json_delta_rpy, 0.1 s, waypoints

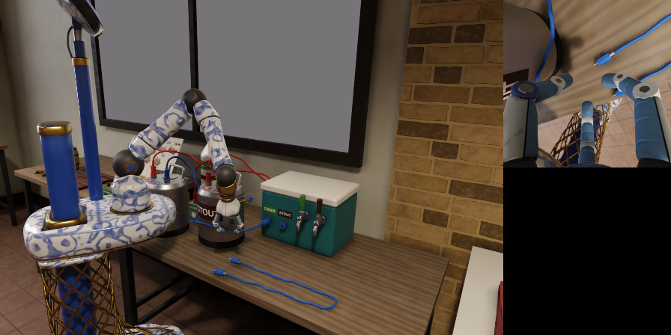R 398 -156 165, 17 30 -94, -52 -78 -34, 45, tips 0 -30 147, 26 16 147, -26 15 147. Base. Camera -65 -1329 752, 41 87 -26, 91 -42 1

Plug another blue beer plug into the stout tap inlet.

{"arm": {"position": {"x": 12.8, "y": -20.8, "z": -38.7}, "rotation": {"roll": -8.3, "pitch": 10.4, "yaw": -10.8}, "grip": 0.32, "thumb": {"thumb_x": 0.0, "thumb_y": -0.8, "thumb_z": 0.1}, "index": {"index_x": -0.3, "index_y": 0.1, "index_z": 0.2}, "middle": {"middle_x": -0.9, "middle_y": -0.2, "middle_z": 0.1}}, "base": {"forward": 0.1, "left": 0.1, "turn_left": 0.0}}
